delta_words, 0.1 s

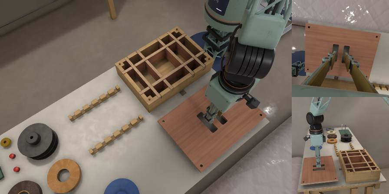R 218 763 313, 0 100 0, -80 0 -60, 36. Camera 1659, -4 89 45, 100 4 0

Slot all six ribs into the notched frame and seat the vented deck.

R down 6 tipaway 0
